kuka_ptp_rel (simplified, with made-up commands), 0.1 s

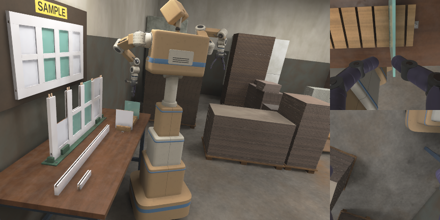R joints 116 2 71 133 83 30 38, 171 -498 1293, 0 0 -100, 0 100 0, 126, tips 0 -74 146, 0 74 147. L joints 79 26 -123 92 -53 -10 -47, 340 240 964, -2 0 -100, 92 -38 -2, 15, tips 0 16 146, 0 -16 146. Torso joints 748. Base. Camera -1540 593 1453, 90 -33 -30, -31 -95 11

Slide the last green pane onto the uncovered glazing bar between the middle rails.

L: PTP_REL {A1 -0.19, A2 -0.22, A3 -0.03, A4 -0.53, A5 0.15, A6 0.13, A7 -0.21}
L: GRIP(15.6)
